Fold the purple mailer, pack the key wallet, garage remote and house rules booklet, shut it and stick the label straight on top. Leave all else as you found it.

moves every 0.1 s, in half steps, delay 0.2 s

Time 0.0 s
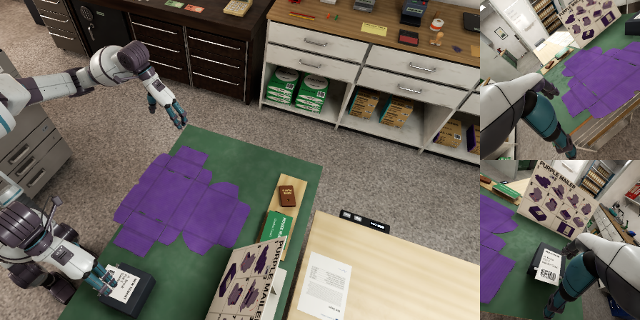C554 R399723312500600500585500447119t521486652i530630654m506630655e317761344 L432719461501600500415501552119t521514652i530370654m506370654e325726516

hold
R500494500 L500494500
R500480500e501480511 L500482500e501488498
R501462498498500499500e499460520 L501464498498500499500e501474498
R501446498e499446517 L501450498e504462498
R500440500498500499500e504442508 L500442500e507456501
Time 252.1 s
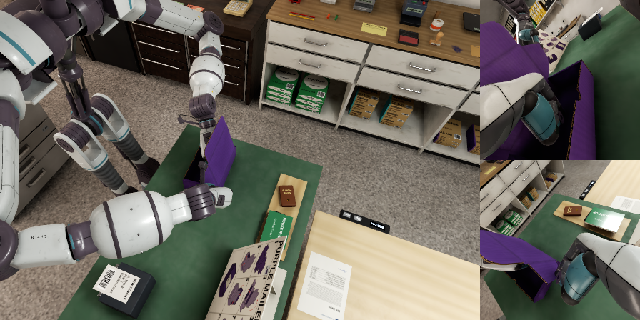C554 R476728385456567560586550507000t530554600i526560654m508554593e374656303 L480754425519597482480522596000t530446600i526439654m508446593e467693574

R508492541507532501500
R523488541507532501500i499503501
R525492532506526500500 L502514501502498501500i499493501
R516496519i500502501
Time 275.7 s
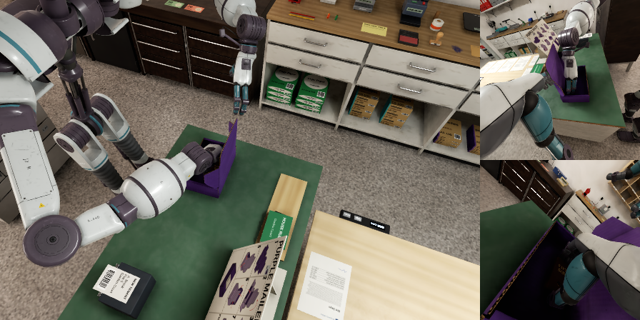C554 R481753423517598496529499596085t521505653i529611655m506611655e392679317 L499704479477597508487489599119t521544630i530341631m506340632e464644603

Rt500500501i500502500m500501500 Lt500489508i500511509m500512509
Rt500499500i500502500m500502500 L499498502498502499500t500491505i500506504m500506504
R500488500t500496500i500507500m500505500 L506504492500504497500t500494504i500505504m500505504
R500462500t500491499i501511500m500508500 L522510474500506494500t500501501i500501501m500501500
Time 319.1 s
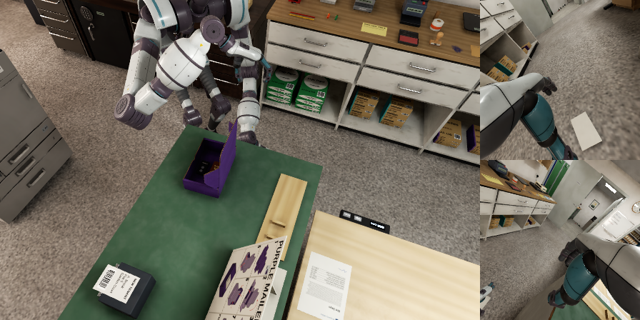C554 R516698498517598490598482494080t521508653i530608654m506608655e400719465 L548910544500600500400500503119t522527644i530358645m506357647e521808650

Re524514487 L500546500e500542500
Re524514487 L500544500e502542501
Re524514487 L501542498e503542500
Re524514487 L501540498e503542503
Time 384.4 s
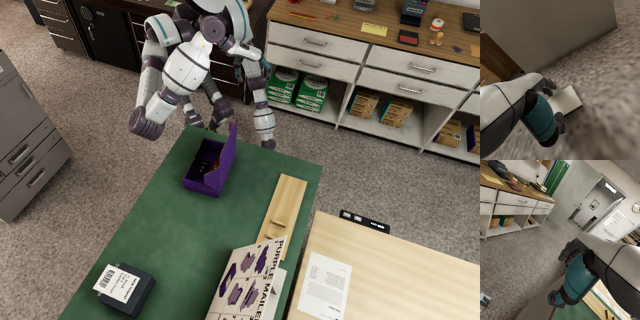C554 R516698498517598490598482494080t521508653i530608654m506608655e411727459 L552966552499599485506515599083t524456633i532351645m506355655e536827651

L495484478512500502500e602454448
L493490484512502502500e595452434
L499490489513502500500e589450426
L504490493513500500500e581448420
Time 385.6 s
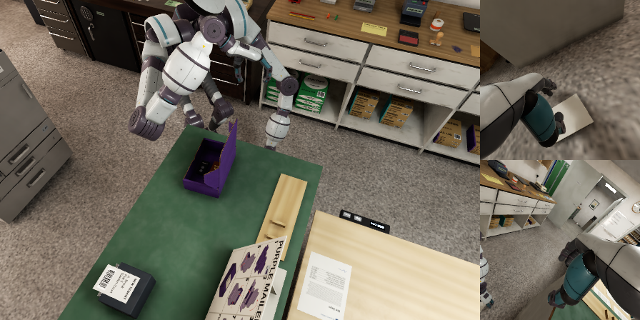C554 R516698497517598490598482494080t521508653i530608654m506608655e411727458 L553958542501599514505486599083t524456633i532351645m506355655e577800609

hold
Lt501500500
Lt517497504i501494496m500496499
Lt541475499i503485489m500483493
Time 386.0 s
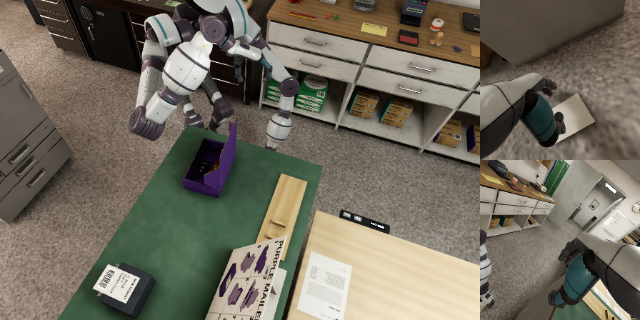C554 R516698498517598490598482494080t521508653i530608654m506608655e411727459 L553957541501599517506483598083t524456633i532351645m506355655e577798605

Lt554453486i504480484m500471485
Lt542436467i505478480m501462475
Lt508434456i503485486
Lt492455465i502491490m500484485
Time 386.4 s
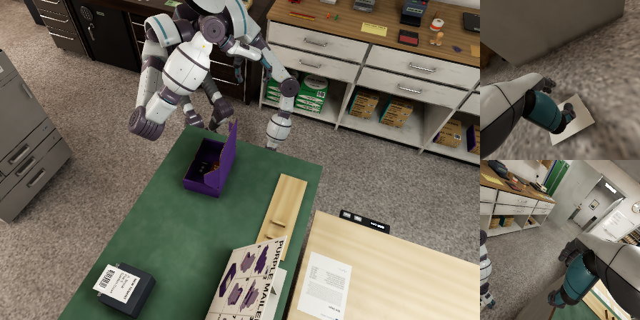C554 R516698498517598490598482494080t521508653i530608654m506608655e411727458 L553957541501599517506483598077t563437635i534341638m506339649e577798605

Lt488478481i501495494m500495494
Lt494495496i500509506m500503502
L500500500t503503503i498536514m500528518
Lt505506505i497560509m500559519
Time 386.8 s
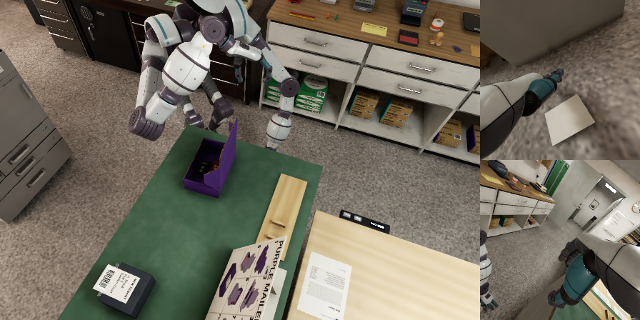C554 R516698498517598490598482494080t521508653i530608654m506608655e411727458 L553957541501599517506483598033t575373591i537328626m506311627e577798605

Lt506508507i497556498m501571507
Lt507508505
Lm500524494
Li500506496m500510496
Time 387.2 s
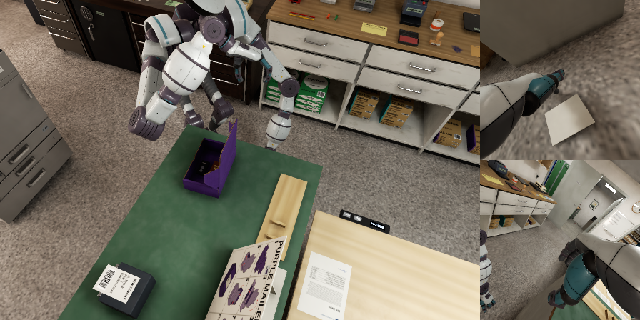C554 R516698498517598490598482494080t521508653i530608654m506608655e411727458 L553957541501598517506483598000t578377595i534385638m506368647e577798605

Lt502501501m500506497
Li500510492m500511492
Lm500509493
Lt498499500i500507495m500508495
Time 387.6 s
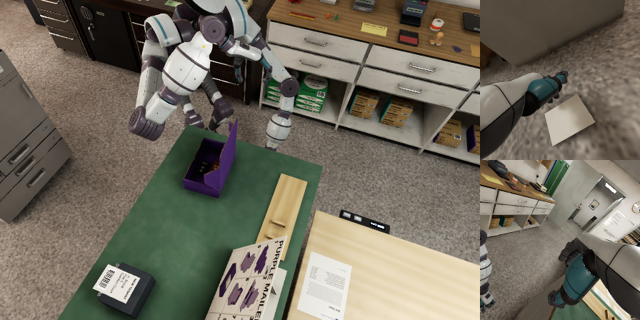C554 R516698498517598490598482494080t521508653i530608654m506608655e411727458 L553957541501599517506483598000t583382598i533399631m507394639e577798605

Lt500500499i500499502m500500502
Lt500500499
Lt501500500
hold
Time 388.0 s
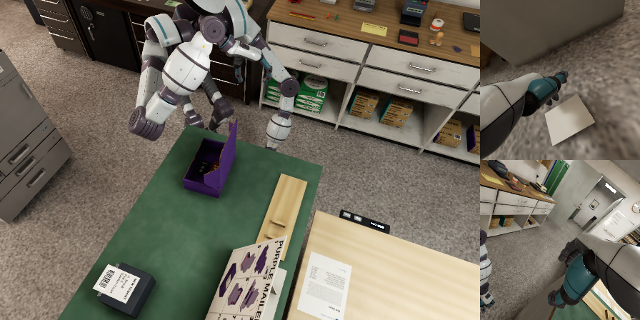C554 R516698498517598490598482494080t521508653i530608654m506608655e411727458 L553957541501599517506483598000t582382598i533407625m507403633e577798605

hold
Lt503504503m499503502
Lt501502501
Lm500495502
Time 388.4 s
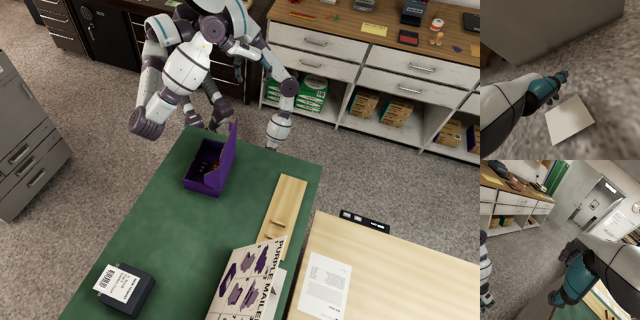C554 R516698498517598490598482494080t521508653i530608654m506608655e411727458 L553957541501599517506483598000t584382598i533404628m507401635e577798605

Lt510508502m500494502
hold
Lt511509502m500494501
Lt510510502m500494501
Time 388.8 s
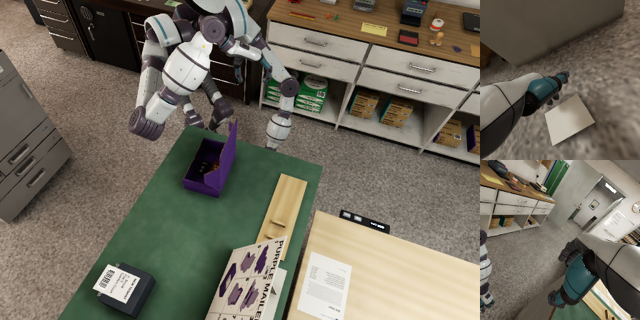C554 R516698498517598490598482494080t521508653i530608654m506608655e411727458 L553957541501599517506483598000t586385600i533404628m506399638e577798605

Lt510510502m500494501
Lt510510501m500494501
Lt510510501m500494501
Lt509511501m500494501
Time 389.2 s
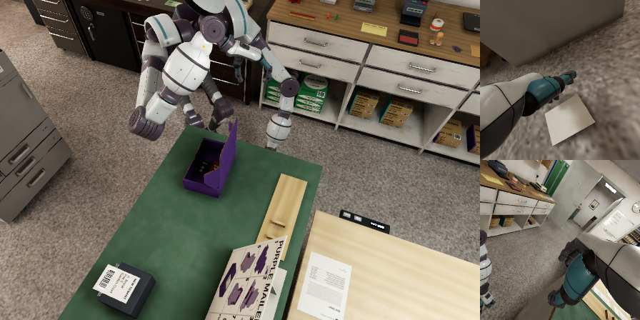C554 R516698498517598490598482494080t521508653i530608654m506608655e411727458 L553957541501599517506483598000t600398603i533404628m506392639e577798605

Lt509511501m500494500
Lt508512502m500494500
Lt507512501m500494500
Lt505510502m500494500
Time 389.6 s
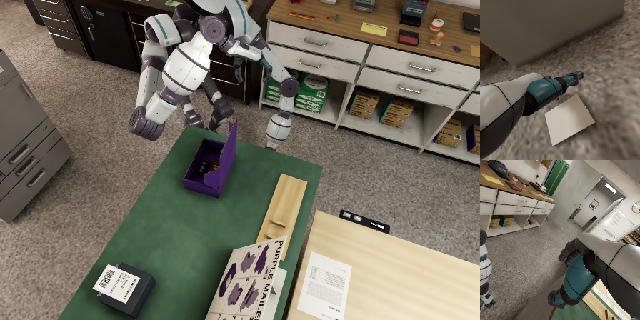C554 R516698498517598490598482494080t521508653i530608654m506608655e411727458 L553957541501599517506483598000t612410604i533404628m506385640e577798605

Lt506513502m500494500
Lt507513500m500494500
Lt505512502m500494500
Lt504512502m500494499
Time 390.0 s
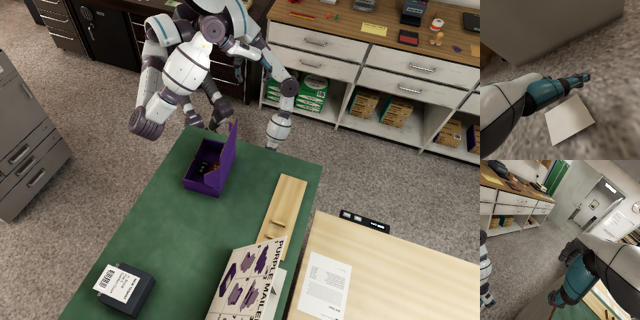C554 R516698498517598490598482494080t521508653i530608654m506608655e411727458 L553957541501599517506483598013t619424606i533404628m506377640e577798605

Lt504512501m500494499
Lt502511502m501494499
Lt502512502m501495500
Lt502513502m500496500
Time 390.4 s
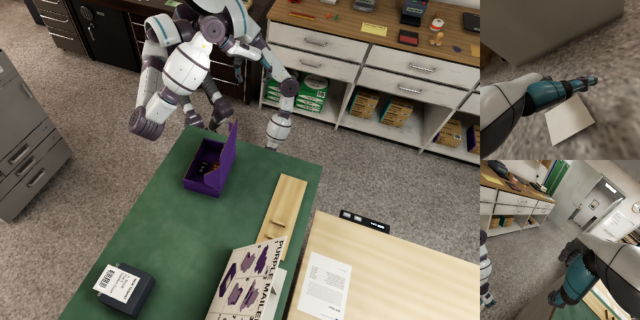C554 R516698498517598490598482494080t521508653i530608654m506608655e411727458 L553957541501599517506483598032t625439608i533404628m506370640e577798605

Lt503514500
Lt502514501m500497500
Lt501513501m500498501
Lt502513500m500498501
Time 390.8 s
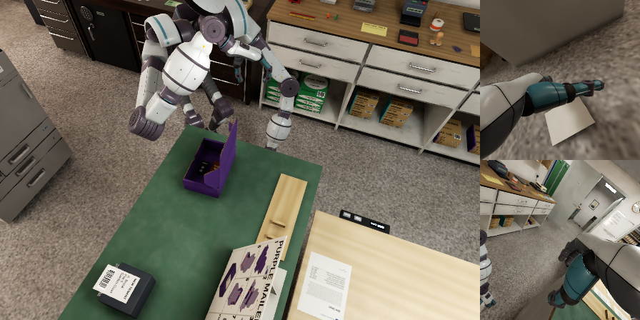C554 R516698498517598490598482494080t521508653i530608654m506608655e411727458 L553957541501599517506483598049t628454610i533404628m506364640e577798605

Lt501513500m500498501
Lt501513500m500498501
Lt499511501m500498500
Lt499512501m500498500
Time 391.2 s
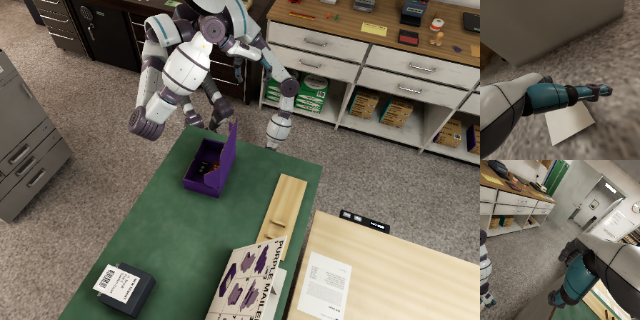C554 R516698498517598490598482494080t521508653i530608654m506608655e411727458 L553957541501599517506483598064t630468611i533404628m506362640e577798605

Lt499515500m500498500
Lt499514499
Lt498512500m500498501
Lt498513499
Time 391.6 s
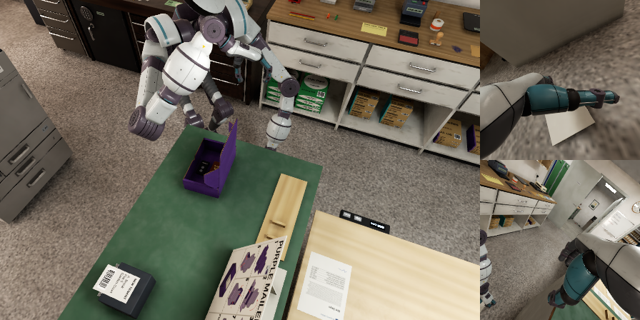C554 R516698498517598490598482494080t521508653i530608654m506608655e411727458 L553957541501599517506483598083t629485611i533404628m506359641e577798605

Lt498513498m500498500
Lt498512498m500498500
Lt498509499m500497500
Lt499505500
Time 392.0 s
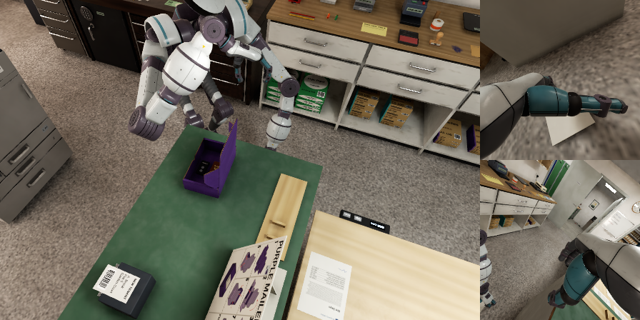C554 R516698498517598490598482494080t521508653i530608654m506608655e411727458 L553957541501599517506483598098t627498611i533404628m506357642e577798605

Lm500498500
Lt497502503m500498500
Lt495502504
Lt495503505m500498500
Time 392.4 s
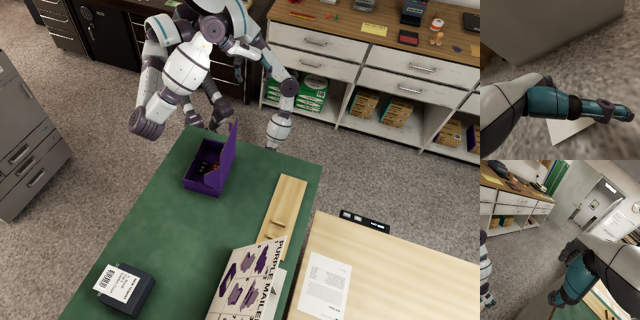C554 R516698498517598490598482494080t521508653i530608654m506608655e411727458 L553957541501599517506483598110t625509609i533404628m506354642e577798605

Lt494503505
Lt492503507m500498500
hold
Lt494501505m500498500
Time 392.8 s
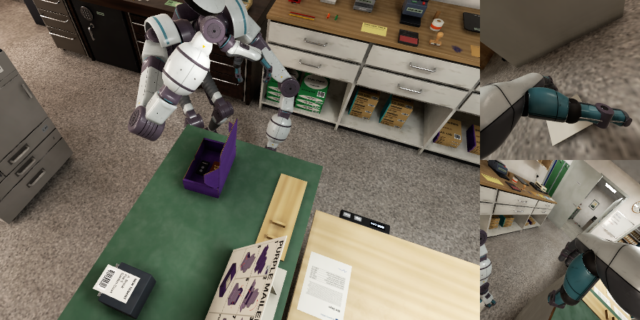C554 R516698498517598490598482494080t521508653i530608654m506608655e411727458 L553957541501599517506483598114t619512615i533404628m506352642e577798605

Lt495501504
Lt494501504m500498500
Lt493501505
Lt493500505m500498500
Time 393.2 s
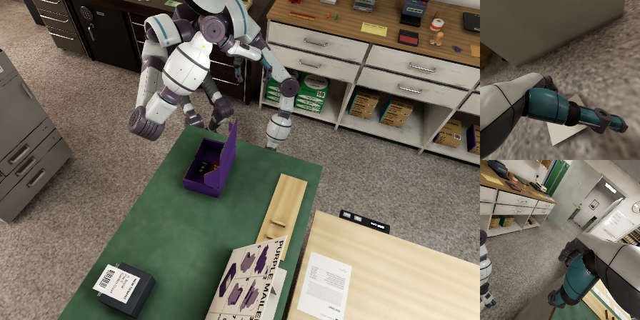C554 R516698498517598490598482494080t521508653i530608654m506608655e411727458 L553957541501599517506483598117t611514621i533404628m506350642e577798605

Lt492499506
Lt492499506m500498500
Lt492499506
Lt492499506m500498500
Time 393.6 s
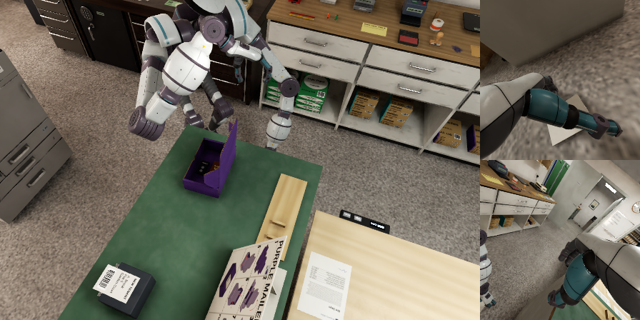C554 R516698498517598490598482494080t521508653i530608654m506608655e411727458 L553957541501599517506483598119t602515628i533404628m506348642e577798605

Lt492500505m500498500
Lt492501504
Lt492502504m500498500
Lt492502504
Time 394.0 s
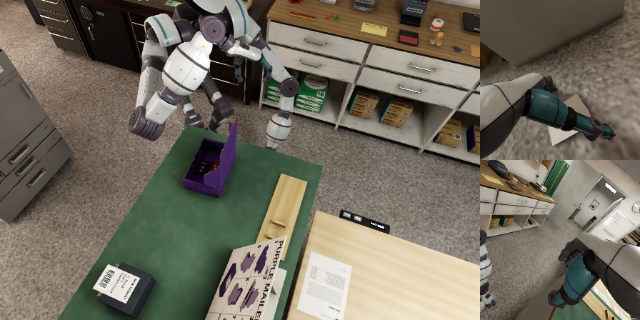C554 R516698498517598490598482494080t521508653i530608654m506608655e411727458 L553957541501599517506483598119t592514635i533404628m506346642e577798605

Lt492501504m500498500
Lt493503502m500498500
Lt493505501
Lt493504501m500498500
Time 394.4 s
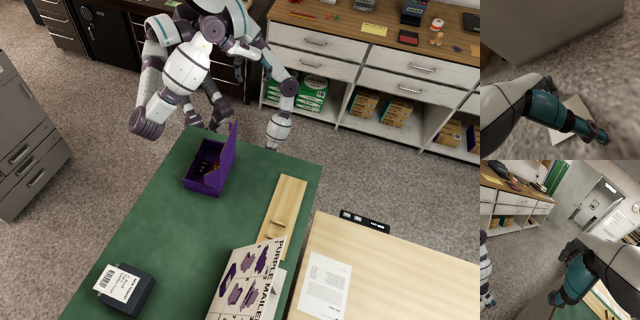C554 R516698498517598490598482494080t521508653i530608654m506608655e411727458 L553957541501599517506483598119t582517640i533404628m506343642e577798605

Lt492502502m500498500
Lt493500503m500498500
Lt492499503m500498500
Lt492499503m500498499
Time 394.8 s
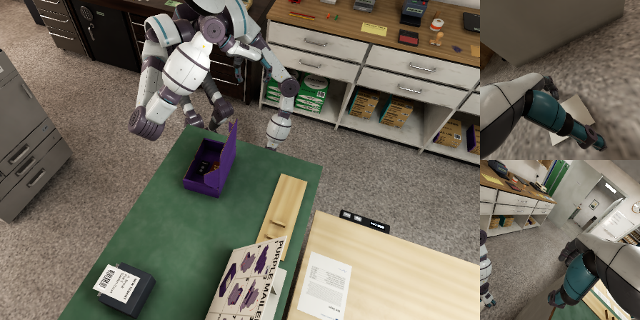C554 R516698498517598490598482494080t521508653i530608654m506608655e411727458 L553957541501599517506483598119t573520642i533404628m506341642e577798605

Lt492501502m500498499
Lt491500503m500498499
Lt492500502
Lt493500502m500499500
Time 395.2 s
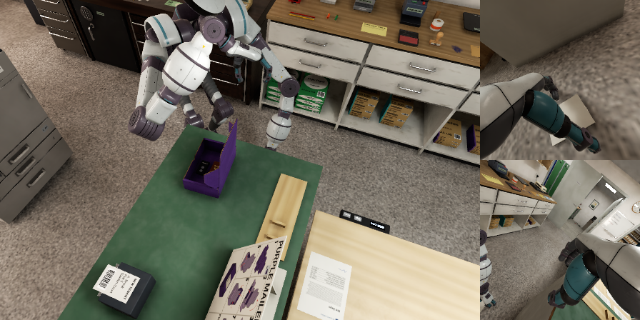C554 R516698498517598490598482494080t521508653i530608654m506608655e411727458 L553957541501599517506483598119t564520645i533404628m506338641e577798605

Lt493501501m500499500
Lt491502501m500499500
Lm500498500
Lt493501501
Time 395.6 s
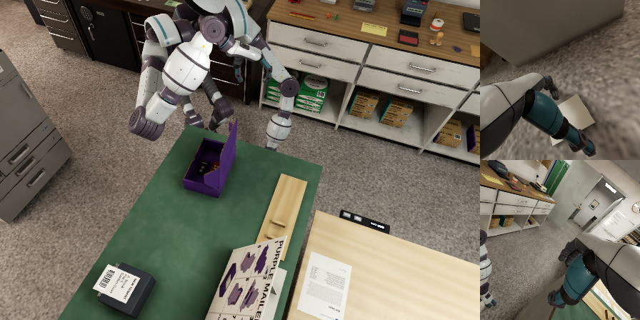C554 R516698498517598490598482494080t521508653i530608654m506608655e411727458 L553957541501599517506483598119t554520648i533404628m506336641e577798605

Lt493500501m500498500
Lt493500501m500498499
Lt494500501m500497499
Lt494499501
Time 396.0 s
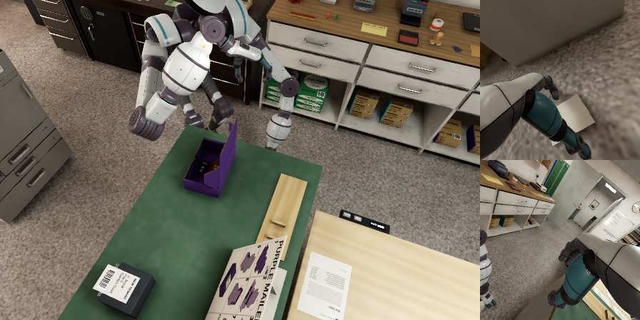C554 R516698498517598490598482494080t521508653i530608654m506608655e411727458 L553957541501599517506483598119t545522649i533404628m506334641e577798605

Lt494499501m500498499
Lt494499500m500498499
Lt494500500m500498499
Lt492499500
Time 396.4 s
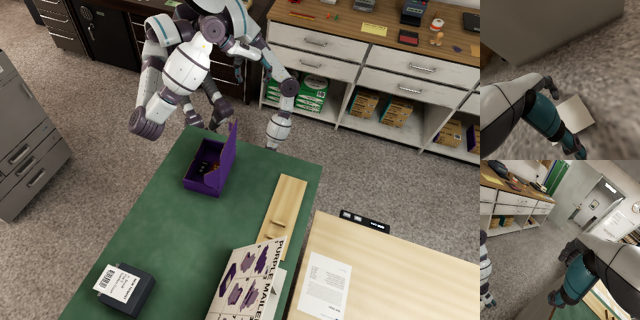C554 R516698498517598490598482494080t521508653i530608654m506608655e411727458 L553957541501599517506483598119t537521650i533404628m506331639e577798605

Lt489498501m500498500
Lt491497501
Lm500498499
Lt498500500m500497498
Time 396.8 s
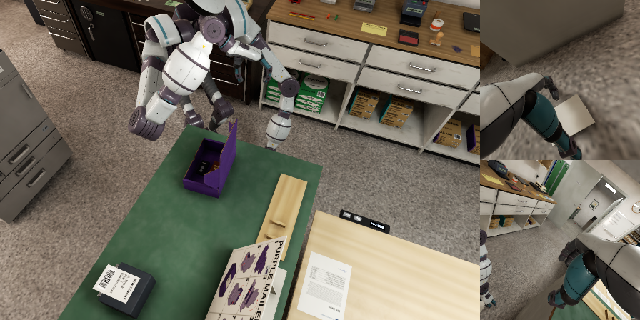C554 R516698498517598490598482494080t521508653i530608654m506608655e411727458 L553957541501599517506483598119t530520650i533404628m506329639e577798605

Lt499507497m500499500
Lm500496498
Lm500496498
Lt500502499m500496497
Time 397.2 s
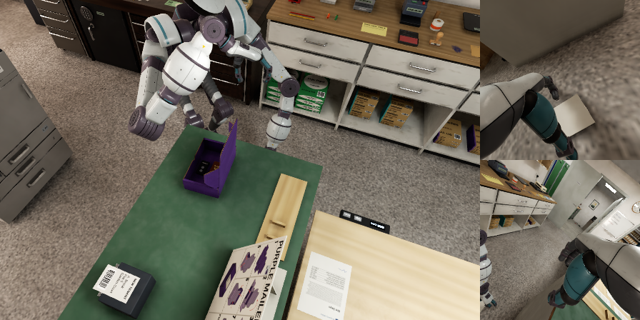C554 R516698498517598490598482494080t521508653i530608654m506608655e411727458 L553957541501599517506483598119t522521649i533404628m506326637e577798605

Lm500496497
Lt500499500m500496497
hold
Lt500499501m500498498
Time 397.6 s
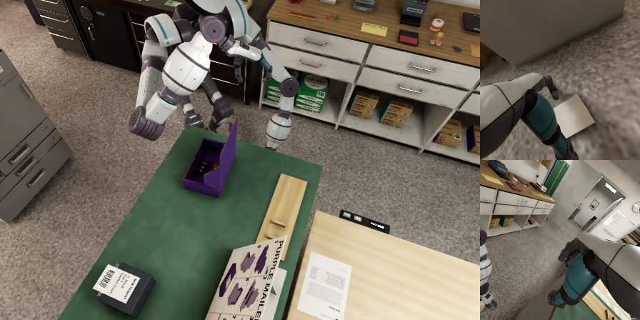C554 R516698498517598490598482494080t521508653i530608654m506608655e411727458 L553957541501599517506483598119t522525647i533404628m506321634e577798605

Lt502499501m500498498
hold
Lt500502499
hold
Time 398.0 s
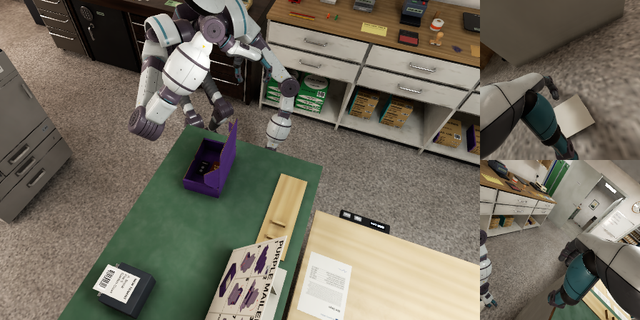C554 R516698498517598490598482494080t521508653i530608654m506608655e411727458 L553957541501599517506483598119t523524648i533404628m506318631e577798605

Lm500499500
L501500498500500497500t499500500
L500504497500498484500m500499500
L500506494499496473500m500498498
L496508492500494466500m500497498e477514478
